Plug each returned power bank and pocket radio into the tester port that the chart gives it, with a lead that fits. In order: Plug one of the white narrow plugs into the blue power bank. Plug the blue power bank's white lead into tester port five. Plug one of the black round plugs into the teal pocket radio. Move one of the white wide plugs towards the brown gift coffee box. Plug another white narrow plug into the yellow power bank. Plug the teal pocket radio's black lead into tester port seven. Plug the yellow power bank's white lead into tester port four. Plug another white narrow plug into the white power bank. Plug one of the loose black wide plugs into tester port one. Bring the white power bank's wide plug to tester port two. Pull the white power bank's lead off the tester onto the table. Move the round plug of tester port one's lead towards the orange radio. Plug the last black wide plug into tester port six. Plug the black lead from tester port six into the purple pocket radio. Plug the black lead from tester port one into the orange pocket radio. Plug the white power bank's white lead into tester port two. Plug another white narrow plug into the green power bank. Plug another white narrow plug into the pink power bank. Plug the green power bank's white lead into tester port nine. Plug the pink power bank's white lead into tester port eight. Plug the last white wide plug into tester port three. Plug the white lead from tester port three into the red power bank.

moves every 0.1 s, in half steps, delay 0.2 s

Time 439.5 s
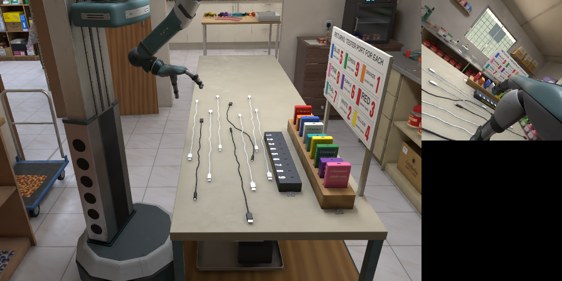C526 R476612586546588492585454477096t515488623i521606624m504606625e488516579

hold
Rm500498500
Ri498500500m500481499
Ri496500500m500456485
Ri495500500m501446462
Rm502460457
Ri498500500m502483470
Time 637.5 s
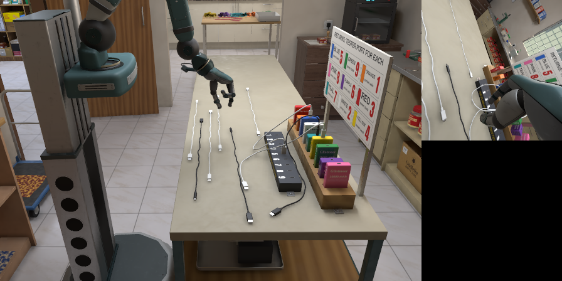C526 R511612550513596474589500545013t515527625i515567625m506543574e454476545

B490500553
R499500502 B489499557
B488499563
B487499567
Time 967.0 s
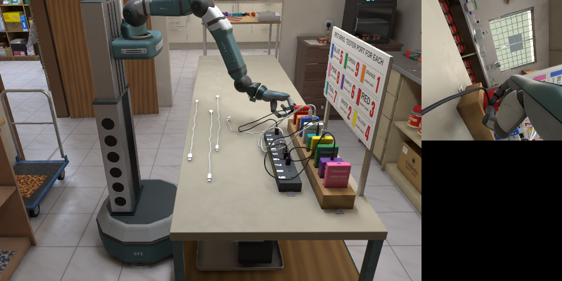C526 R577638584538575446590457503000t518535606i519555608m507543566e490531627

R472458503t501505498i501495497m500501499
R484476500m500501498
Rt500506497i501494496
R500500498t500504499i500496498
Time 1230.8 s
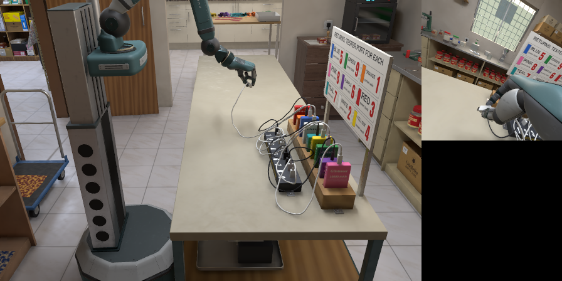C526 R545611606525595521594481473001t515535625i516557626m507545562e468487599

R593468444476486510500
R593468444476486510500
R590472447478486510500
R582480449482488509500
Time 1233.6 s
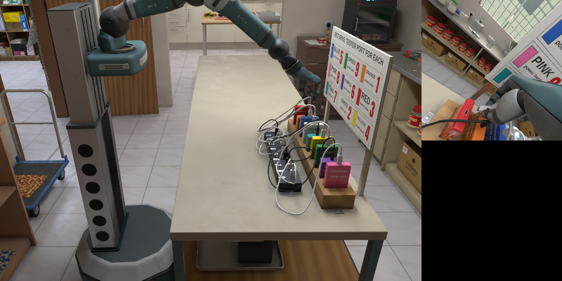C526 R594618569509600499598491482001t515535625i516557626m507545562e487520585

R503522503t500509498i500493498
R502520510t500508498i500494498m500499502
R501508514500498500500t500507498m500499503
R500502518m500499503
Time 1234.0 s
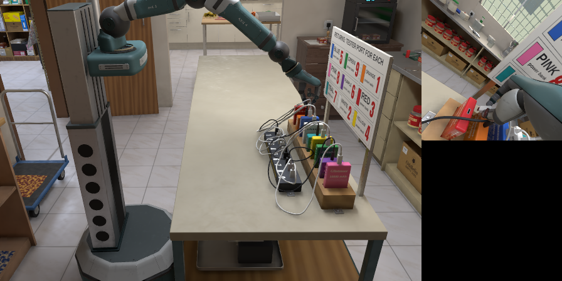C526 R594621570508600499598491482001t515535625i516558626m507545564e488523585

R500500518500496500500m500500503
R500498516
R500498515500498500500
R500498510
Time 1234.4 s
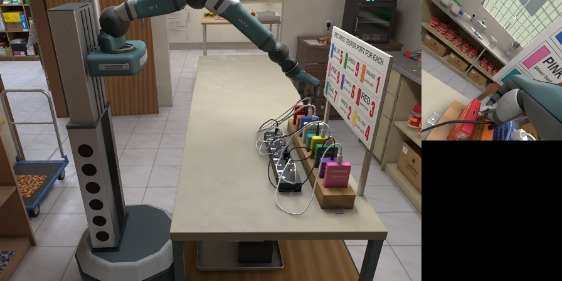C526 R595621573508600499598492484001t514535625i516558626m507544567e488523586

hold
hold
hold
hold
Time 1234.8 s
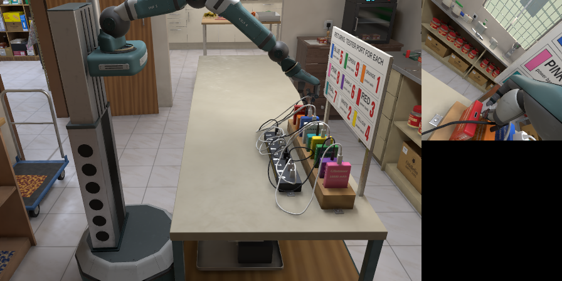C526 R595621574508600499598491485001t513535625i516558626m507544567e488522587

hold
hold
hold
hold
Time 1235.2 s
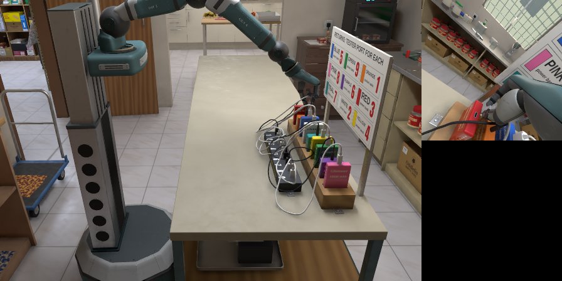C526 R595621574508600499598491485001t513535625i516558626m507544567e488522587

hold
hold
hold
hold
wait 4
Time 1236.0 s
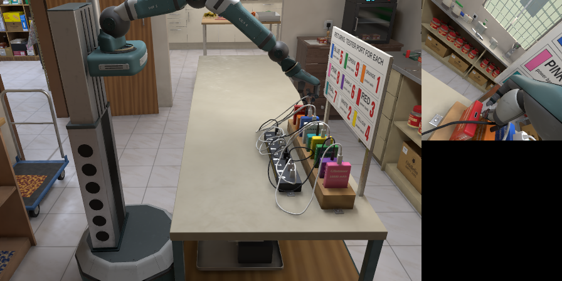C526 R595621574508600499598491485001t513535625i516558626m507544567e488522587

hold
R499498496t502508498i501492498
R500496490500502500500t503510497i502490497m500500499
R500488490t503511497m500500498
R499482496t502511497m500500497
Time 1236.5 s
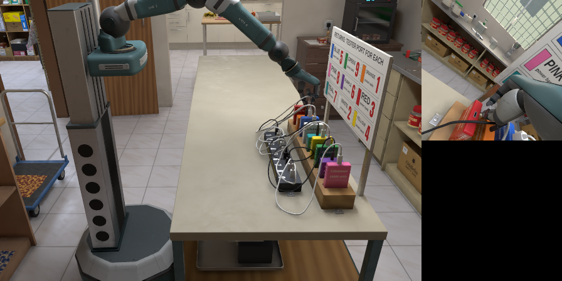C526 R595621574508600499598491484001t514535625i516557626m507544567e488522587

R497480503498498500500
R492484508498496500500m500501498
R488492511496494499500
R487498514496494499500
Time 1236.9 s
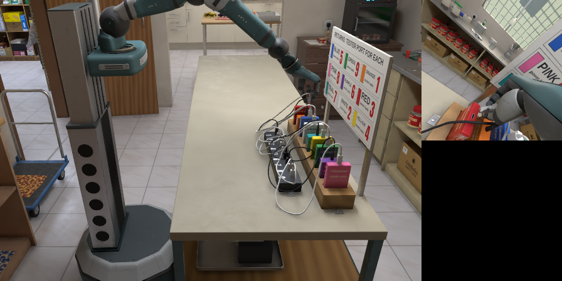C526 R594617574508600498599491485001t515535625i516557626m507544564e487519587

R492500510m500500499
hold
hold
hold
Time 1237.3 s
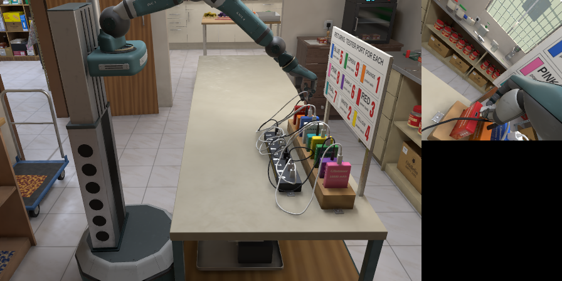C526 R592617576509600496599491488001t515535625i516557626m507545563e487517588

R493504498507506502500
R489508497512512505500
R493508496509510504500
R500508498
R502506500
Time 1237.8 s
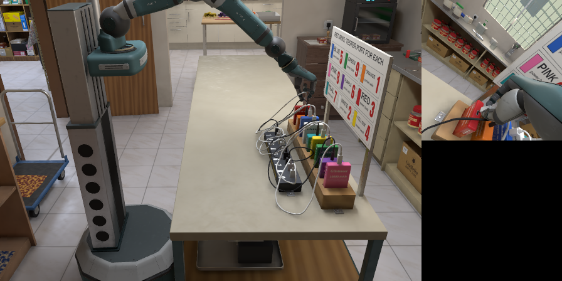C526 R591618575507600501598494482001t515535625i516557626m507545563e487517587

R500506500
R500506498
Rt501512497i501488496
Rt502514496i502486495
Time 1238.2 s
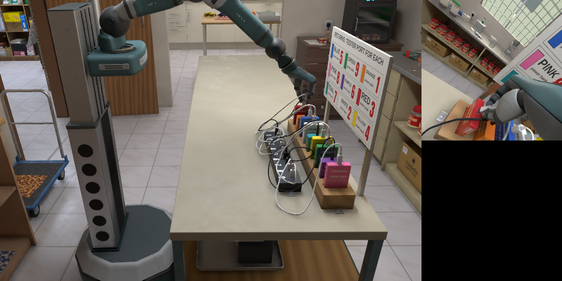C526 R591619575507600502598494481001t515535625i516557626m507545563e487518587

Rt502516495i502485494
Rt502518494i503483493
Rt502519493i503482493
Rt503520493i504481493
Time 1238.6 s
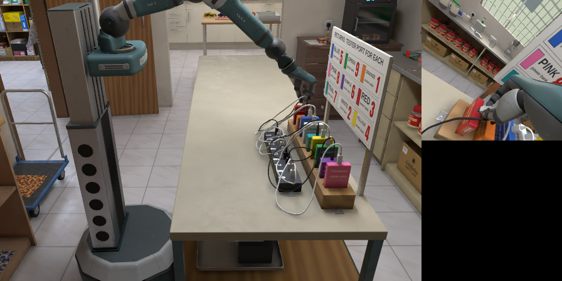C526 R591619575507600502598494481001t514535625i516557626m507545563e487518587

hold
R501500498
R499498496
R497498495
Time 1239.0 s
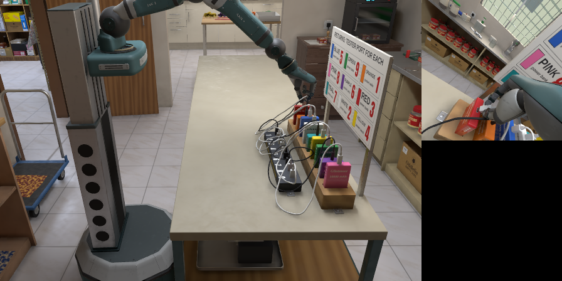C526 R591619575507600502598494481000t514537624i522557627m507545563e487518587

Rt505516495i496484494
R500498498500500500500t505511497i495490496
Rt505509497i496490496
Rt504510497
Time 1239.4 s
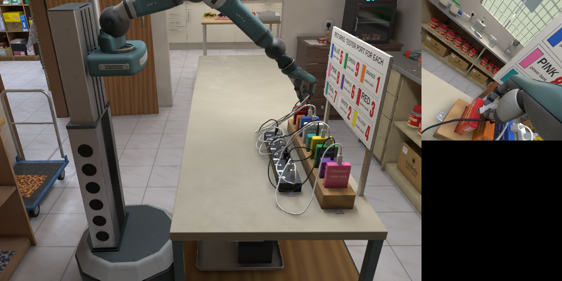C526 R590619574507600501598494481000t511537624i521557627m507545563e487518587

hold
hold
hold
R502500500502502500500
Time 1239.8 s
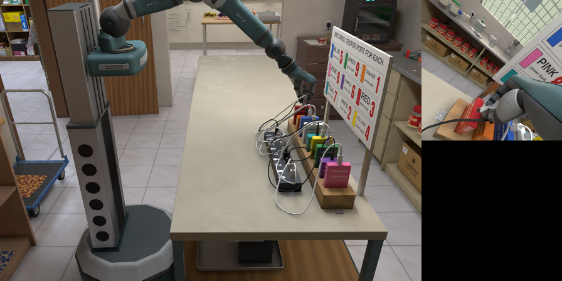C526 R590619574506600501598494481001t513535625i517557626m507545563e487517587

R502500501504504499500t503510498i501490497
R502502501m500500501
Ri500491497
R500504500t502509497m500499502
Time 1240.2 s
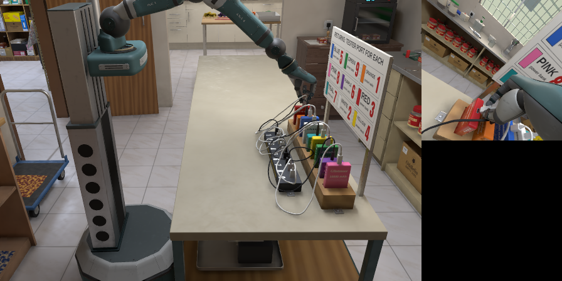C526 R591619574507600503598494479001t513535625i517557626m507545563e487518587

R500506498
Rm500500502
Rt502510497
Rt502512497i502489497m499500500
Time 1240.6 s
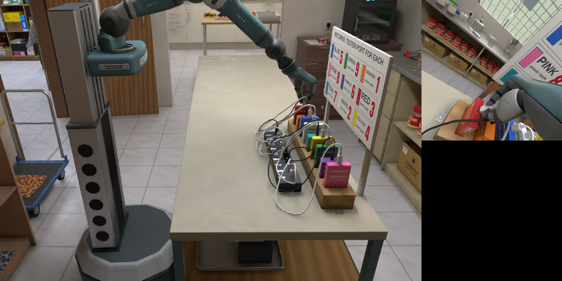C526 R591619574507600503598494479001t513535625i516557626m507544565e487518587

Ri502488496m500500498
Rt502513497
R500502502
R500502506t503512497i502489497m500500499
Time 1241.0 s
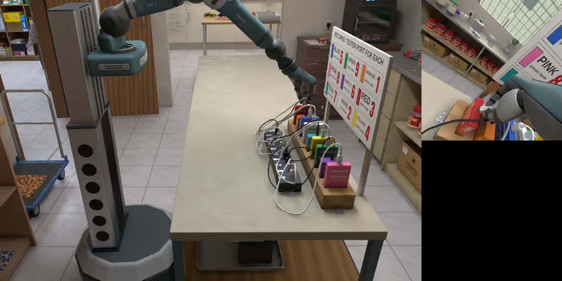C526 R591619574507600503598494479001t513535625i516557626m506544565e487518587

R500502506i502490497
R500502506t502511497
R500502508
R500502508t502510497i501490497m500500501
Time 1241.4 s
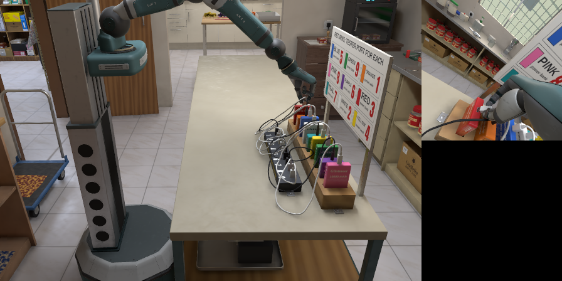C526 R591619575507600503598494479001t513536625i516558627m507545564e487518587

R501502506500500502500
hold
R501504504500500500500m500500501
hold
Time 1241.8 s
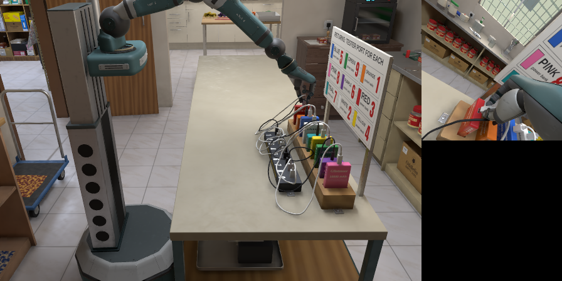C526 R591619576507600503598494479001t513536625i516558627m507545564e487518587

Rm500500501
hold
hold
R499504504
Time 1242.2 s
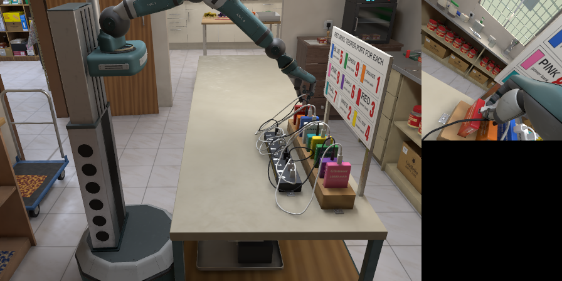C526 R591619576507600503598494479000t513536625i516558627m507545565e487518588

R500502508500498500500
R499502511
R499502511498498500500
R500502510
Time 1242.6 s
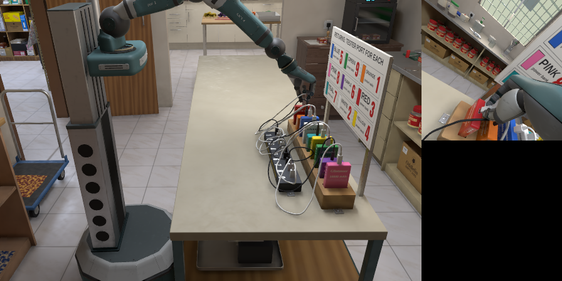C526 R591619577507600503598494480000t513536625i516558627m507545565e487517588

R500504510500498502500
hold
R500504506500500500500
hold
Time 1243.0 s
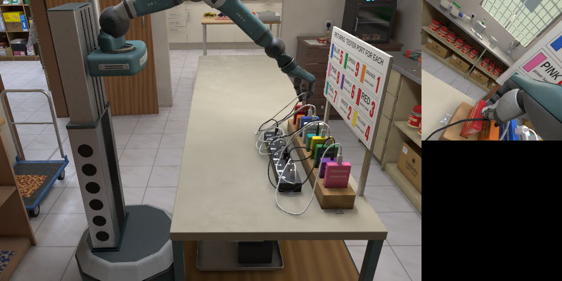C526 R591619579506600503598494481000t512536625i516558627m507545565e487517588

hold
hold
hold
hold
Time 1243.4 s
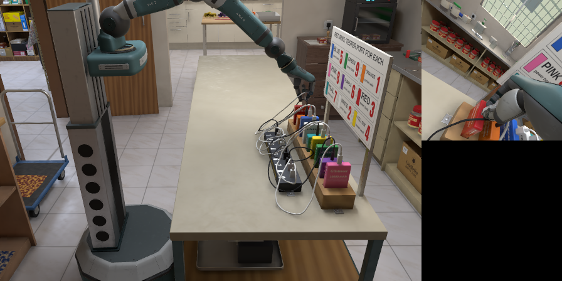C526 R591619579507600503598494481000t512536625i516558627m507545565e487517589

hold
hold
hold
hold
hold
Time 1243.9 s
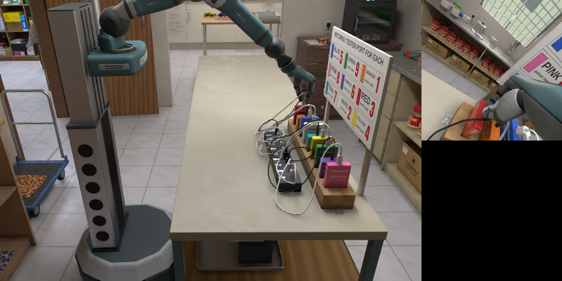C526 R591619579507600503598494481000t512536625i516558627m507545565e487517589

hold
hold
hold
hold
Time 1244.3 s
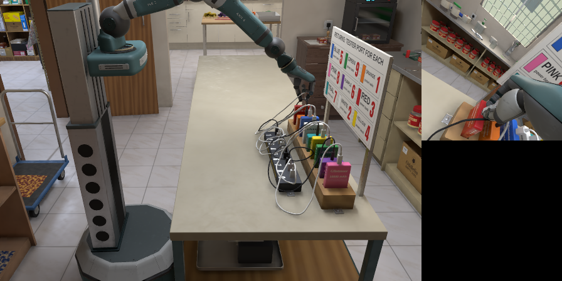C526 R591619579507600503598494481000t512536625i516558627m507545565e487517589

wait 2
R499502502
R497502505500500498500t503512497i502487496
R497502505i502486495m500500499
R497502505500500498500t504513496m500500498
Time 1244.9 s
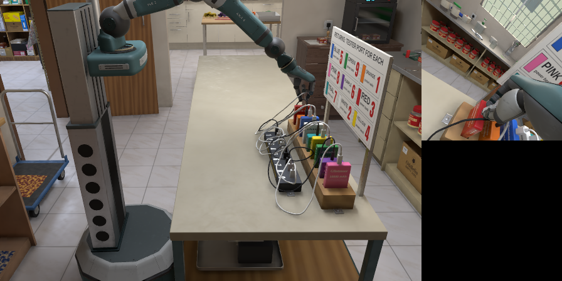C526 R591619579507600503598494481000t512536625i516558627m507545565e487517589

R499504502t504513496
R499504502
hold
hold
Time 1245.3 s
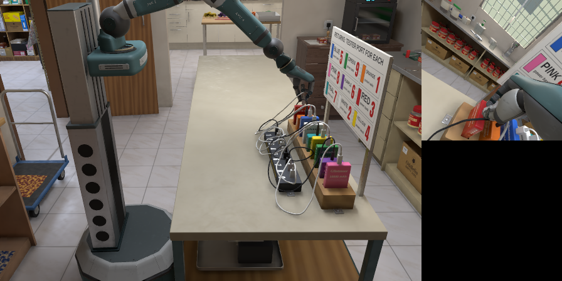C526 R590619579509600503598492481000t512536625i516558626m507545564e487516589

hold
hold
hold
hold
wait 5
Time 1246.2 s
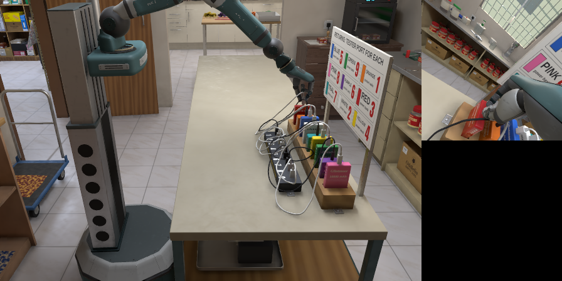C526 R590619579509600503598492481000t512536625i516558626m507545563e487516589

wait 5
R500504500502502501500
R500506500504504501500t504519494i503481493
R501506498505506503500t505524491i505475490
R501506496507508502500t505525491
R501508496506508500500
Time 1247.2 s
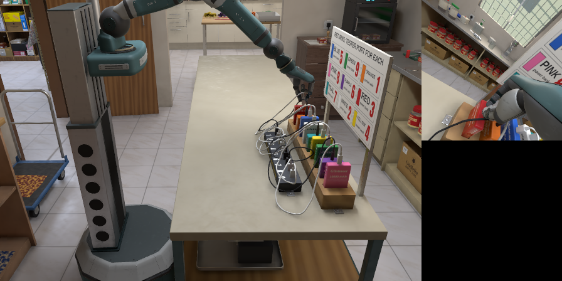C526 R590619579508600505597493479000t512536625i516557626m507545563e487517588

R500510498
R500510500502504501500
R500512500
R500512500502502500500
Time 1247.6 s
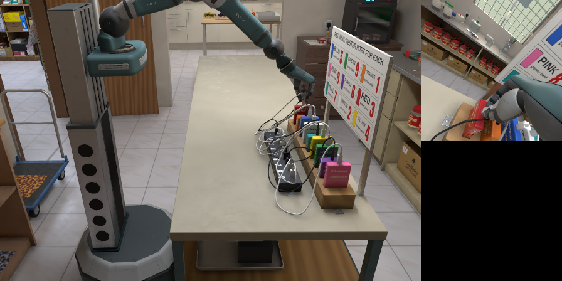C526 R590619578508599508596494474000t512536625i516557627m507545563e487517588

hold
hold
hold
R500508502499498502500t505521493i504479492m500501499
R501504504497496503500t504518494i503482493
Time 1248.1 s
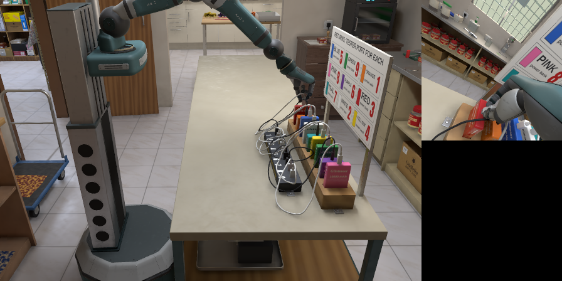C526 R590619578509599508596493473000t512536625i516557626m507545563e487517588

R502504508497494503500t504515495i503484494
R500504508496494501500t504514496i502486496
R500504508t504513496i502487496
R500504510498498500500i502488496
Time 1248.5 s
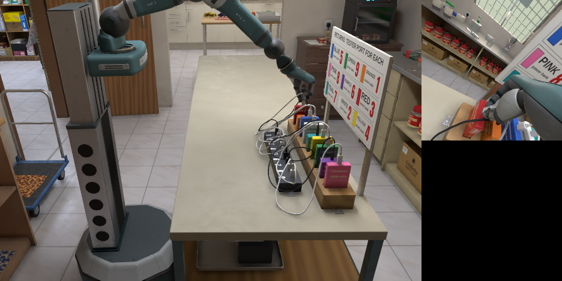C526 R591619579507600506597494477001t512536625i516557626m507546562e487517588

Rt504512497i502488496m500499501
hold
Rt504511497i502489497m500499502
hold
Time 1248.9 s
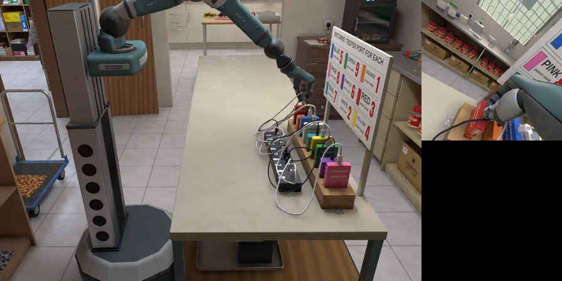C526 R591619580508600506597494478001t512535625i516557627m507545563e487517589

Rt503511497
Rm500500502
hold
hold
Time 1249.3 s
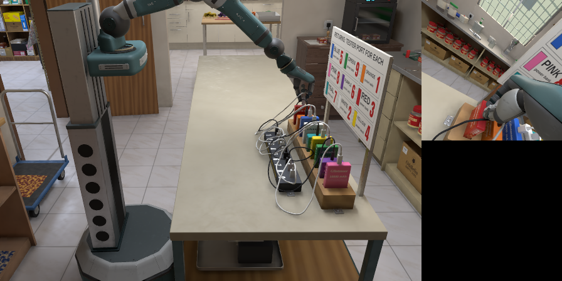C526 R591619580508600506597494478000t513536625i516558627m507544564e487517589

hold
Rt504516495i503483494m500500502
R500504502500500502500t505524491i504475490m500500501
R500506502499498502500t506529488i505470486m500500499
R502508501497496503500
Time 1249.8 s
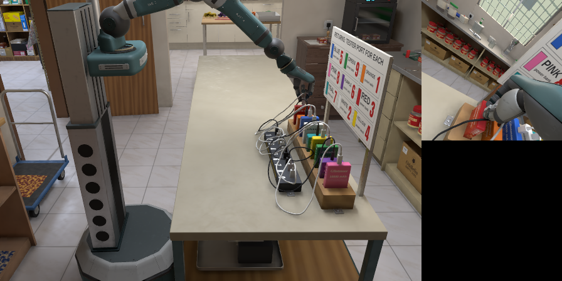C526 R591619580508600506597494478000t512536625i517557627m507544566e487517589

R502510501497496503500t506529488m500501498
R502512500499498504500
hold
R500512500
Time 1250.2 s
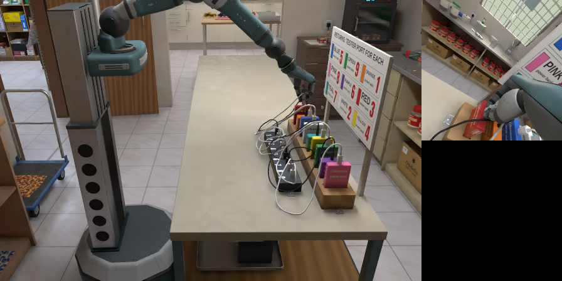C526 R591620580506600504598495481000t511536625i516557627m507545563e487519589

hold
R500512502
hold
hold
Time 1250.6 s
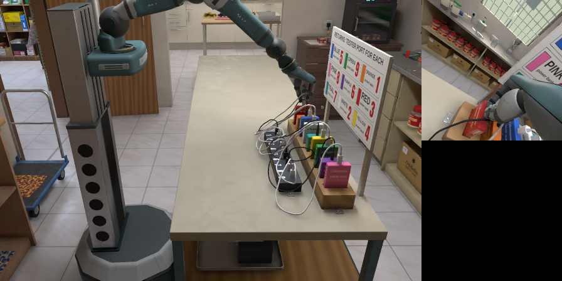C526 R591620579505600504598496481000t511537625i516557627m507545563e488519589

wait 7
R500512500
R500510498
R499512496502502500500
R499512496
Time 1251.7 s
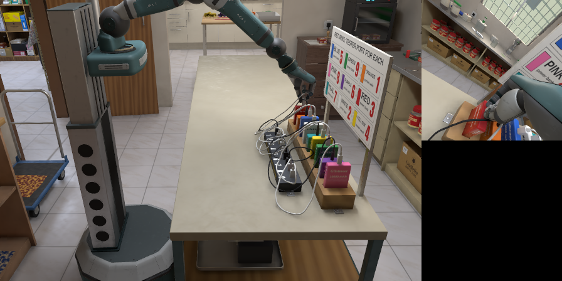C526 R591620579505600504598496481000t511537625i516557627m507545563e487519588

R500514498502502501500
R500516498
R500516498500500502500
hold
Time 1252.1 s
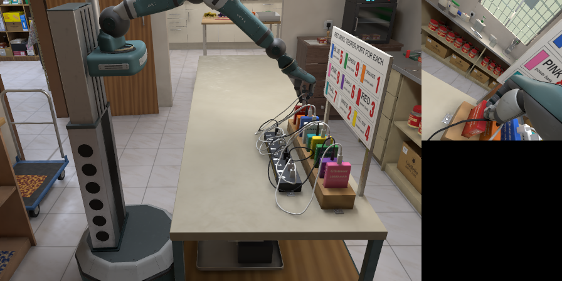C526 R591620578506600505598496479000t511536625i516557627m507545563e487519588

hold
R498516500t507532486i506469484
R498516500499498504500i506468484
hold
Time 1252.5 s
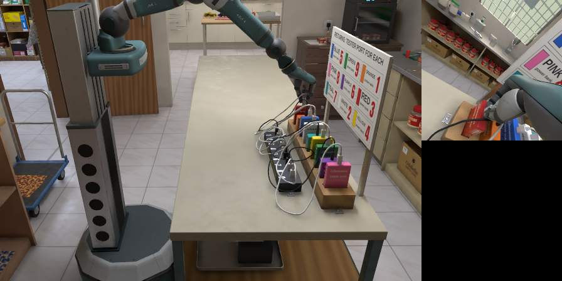C526 R591620578505600504598496479000t511536625i516556627m507545563e487519588

R498518499
R498520499501500504500
hold
hold
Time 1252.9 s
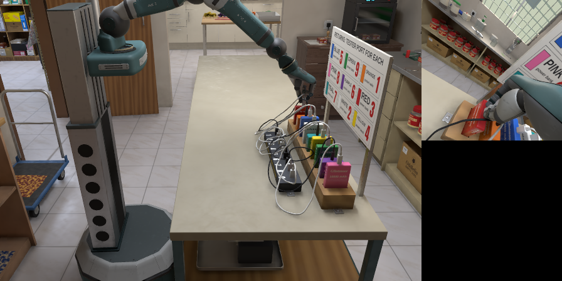C526 R591620578504600504598497480000t511536625i517556627m507545563e488519588

R498516500
R498512500500500500500t507530488i505471486
R498508500498498499500t506529488i504472487
R498504500t506528489i504473488
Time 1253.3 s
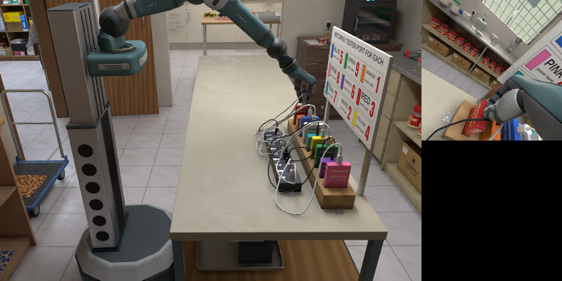C526 R591620578504600504598497480000t511536625i517556627m507545563e488519588

R498502500498498500500t506527489
R498500500498498500500i504474488
Rt506526490
hold
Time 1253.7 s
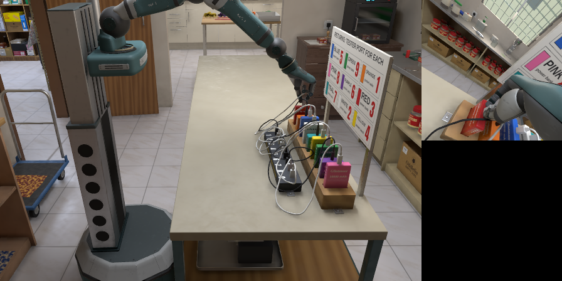C526 R591620578504600503598496482000t512537625i517557627m507545563e487518588

Rt505520493i504480492
Rt505517495i503482494
Rt504514496i500486495m500500499
Rt503516495i499484494
